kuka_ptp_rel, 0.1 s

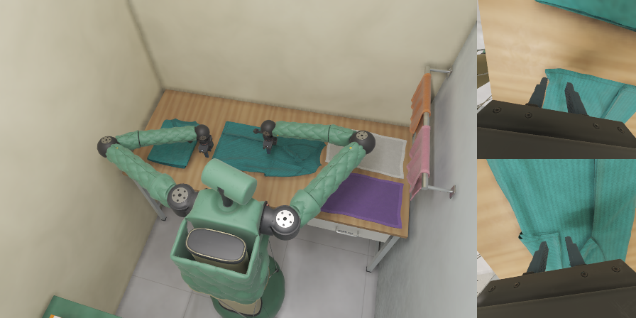R joints 97 35 -106 120 -91 77 -5, 627 -39 942, 0 -1 -100, 100 0 0, 35. L joints 94 72 -105 135 82 -81 -27, 531 322 932, 0 0 -100, 100 -1 0, 35. Torso joints 672. Base. Camera -510 -339 2698, 49 22 -84, 27 -96 -10

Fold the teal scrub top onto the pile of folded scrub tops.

R: PTP_REL {A1 -0.29, A2 0.17, A3 -0.18, A4 0.07, A5 -0.40, A6 -0.16, A7 -0.02}
L: PTP_REL {A1 -0.41, A2 0.27, A3 -0.07, A4 0.36, A5 -0.58, A6 0.67, A7 0.18}
